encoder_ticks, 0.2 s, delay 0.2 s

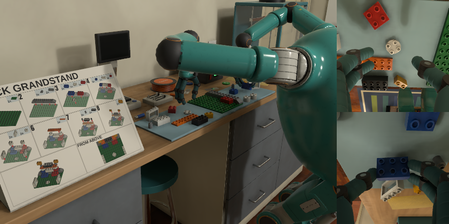R joints 131 65 -105 120 94 -85 73, 443 -216 49, 3 -34 -94, 100 9 0, 43, tips 0 -30 145, 12 30 146, -12 30 146. L joints 106 77 -70 117 -83 88 -25, 462 212 77, 1 0 -100, 0 -100 0, 57, tips 0 38 146, 12 -36 147, -12 -37 147. Torso joints 374. Base. Camera -319 1129 494, 65 -67 -37, -72 -70 0
3543,2790,849,3415,3122,1077,2883,43,0,-30,145,12,30,146,-12,30,146,3258,2926,1254,3384,1104,3051,1764,57,0,38,146,12,-36,147,-12,-37,147,374,0,0,2048

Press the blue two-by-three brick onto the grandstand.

3414,3043,925,3399,3296,1343,2553,28,0,-17,143,12,20,145,-12,20,144,3255,2924,1252,3383,1102,3050,1764,57,0,38,146,12,-36,147,-12,-36,147,376,0,0,2048
